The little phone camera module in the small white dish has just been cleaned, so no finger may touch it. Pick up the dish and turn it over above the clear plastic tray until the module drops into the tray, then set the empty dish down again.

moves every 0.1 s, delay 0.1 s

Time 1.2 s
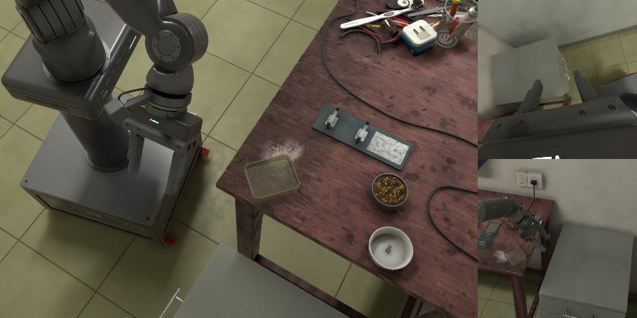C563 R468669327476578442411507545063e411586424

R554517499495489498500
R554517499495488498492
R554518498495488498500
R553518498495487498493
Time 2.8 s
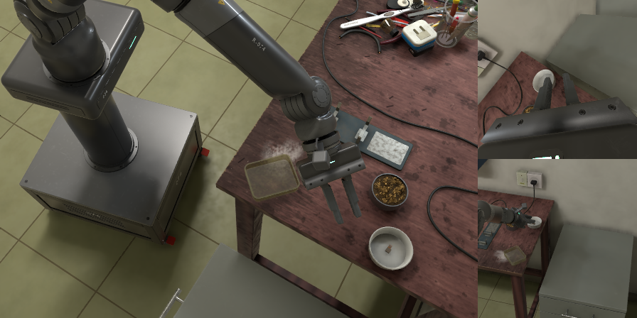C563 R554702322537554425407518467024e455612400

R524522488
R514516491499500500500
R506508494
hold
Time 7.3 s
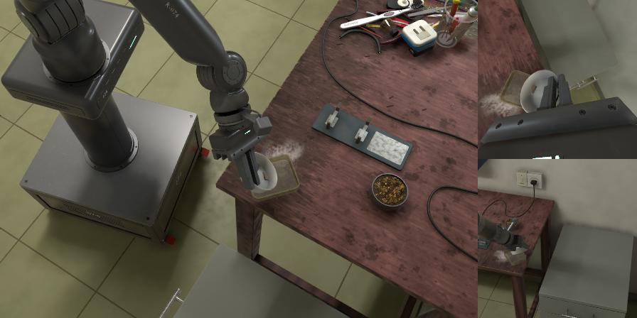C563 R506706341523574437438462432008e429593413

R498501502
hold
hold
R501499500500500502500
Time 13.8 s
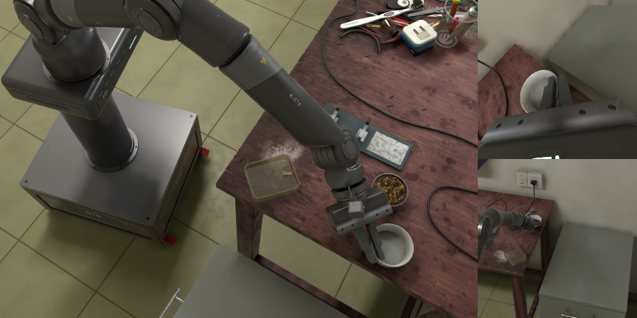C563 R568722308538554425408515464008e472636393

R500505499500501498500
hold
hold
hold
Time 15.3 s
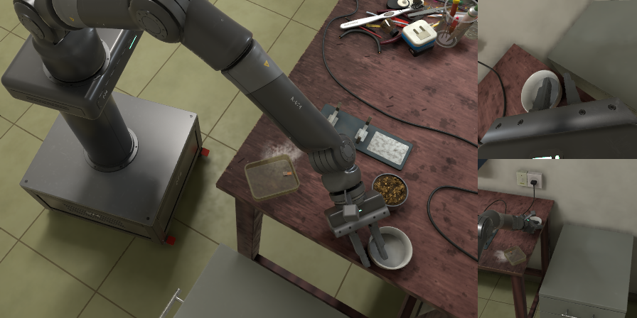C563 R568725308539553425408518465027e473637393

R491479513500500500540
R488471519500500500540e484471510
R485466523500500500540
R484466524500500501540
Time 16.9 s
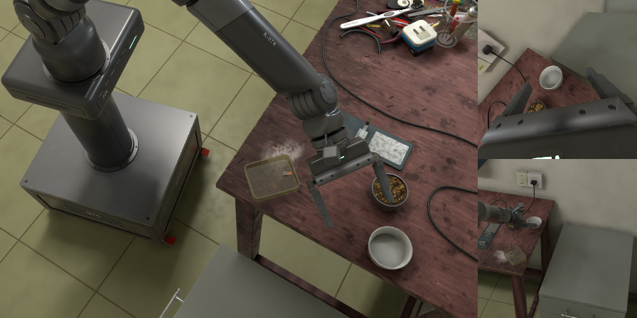C563 R557702325539553425408519465110e459614405

hold
hold
hold
hold
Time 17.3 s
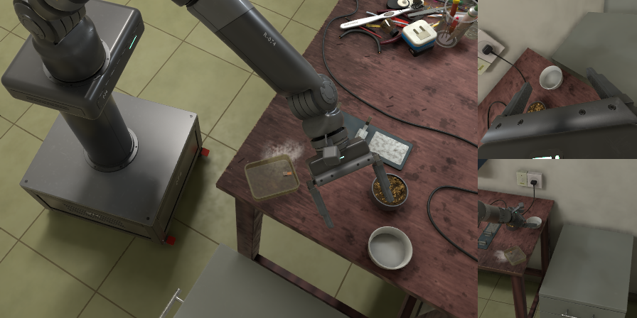C563 R557702325539553425408519465110e459614405

done
